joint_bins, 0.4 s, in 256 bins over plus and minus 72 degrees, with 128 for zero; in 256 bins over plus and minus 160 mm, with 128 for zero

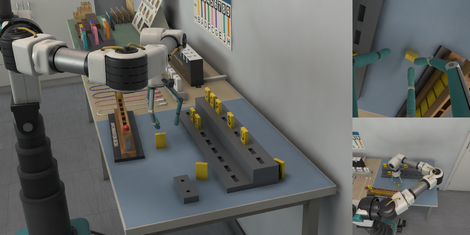R joints 93 53 -95 115 -92 85 70, 432 -164 90, 0 0 -100, -99 13 0, 41, tips 0 -54 200, 11 7 199, -11 6 199. Torso joints 326. Base. Camera 140 -1666 813, 21 89 -42, 97 -25 -6

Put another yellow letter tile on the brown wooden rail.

128 129 128 129 127 128 103 81 128 138 128 140 134 129 116 135 129 128 128 128 128
